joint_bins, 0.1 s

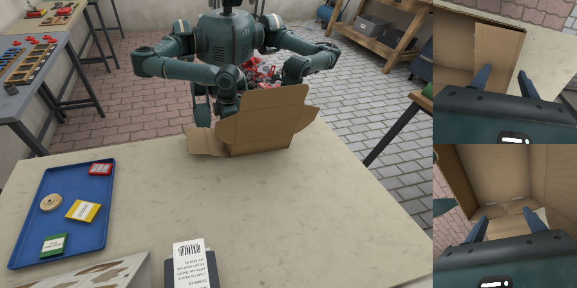R joints 100 31 -94 90 -82 91 -32, 497 -129 87, 1 0 -100, 100 -1 1, 76. L joints 90 24 -78 84 -91 102 -121, 504 93 97, 0 0 -100, 3 100 0, 59. Torso joints 251. Base. Camera 1047 -304 618, -66 17 -73, 24 97 1

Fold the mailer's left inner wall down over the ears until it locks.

128 128 128 128 128 128 128 177 124 128 126 129 125 124 129 125 128 128 128 128
